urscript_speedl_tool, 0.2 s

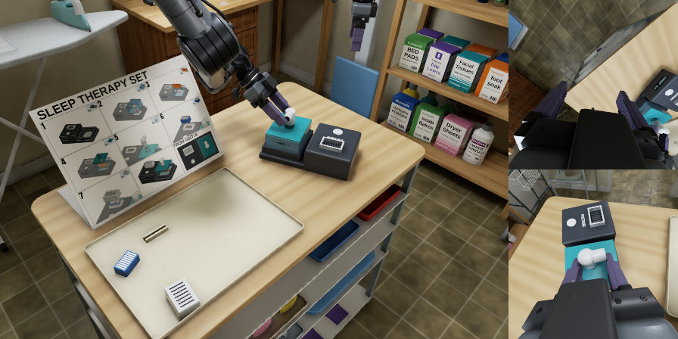R 91 618 954, 69 67 -29, -38 -1 -92, 46. L 325 516 1234, 0 100 0, -15 0 -99, 94. Base. Camera 742, 1 65 76, 100 -1 0

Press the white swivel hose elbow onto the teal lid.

speedl(in_tool([-0.003, 0.000, 0.003, 0.00, 0.00, 0.00]), a=5) # right
rq_move(158) # right
speedl(in_tool([0.000, 0.000, 0.000, 0.00, 0.00, 0.00]), a=5) # left
rq_move(0) # left
set_base([0.000, 0.000, 0.00])
